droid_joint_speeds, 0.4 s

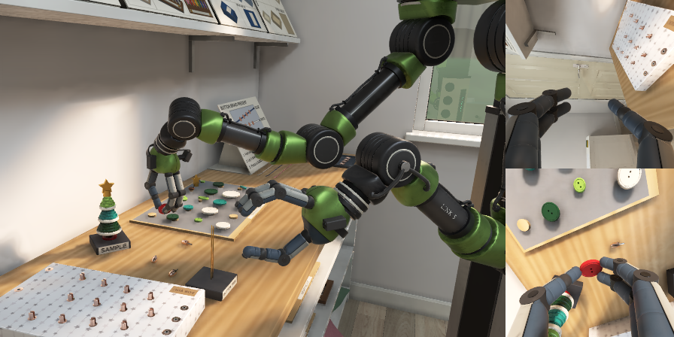R joints -18 40 69 -32 -83 -130, 720 -77 895, 1 0 -100, -81 58 -1, 23, tips 0 -20 145, 12 23 147, -12 17 146. L joints 15 -16 144 0 -85 0, 507 337 1017, 96 26 -13, -13 -3 -99, 53, tips 0 35 145, 12 -35 146, -12 -35 146. Torso joints 566. Base. Camera 512 907 1265, -1 -96 -26, -100 0 4

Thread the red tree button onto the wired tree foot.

[-0.36, -0.02, 0.25, -0.12, -0.34, 0.09, 0.93, 0.000, 0.000, 0.000, 0.000, 0.000, 0.000, 0.000, 0.000, 0.000, 0.00, 0.00, 0.00, 0.00, 0.00, 0.00, 0.58, 0.000, 0.000, 0.000, 0.000, 0.000, 0.000, 0.000, 0.000, 0.000, 0.000, 0.000, 0.000, 0.000]
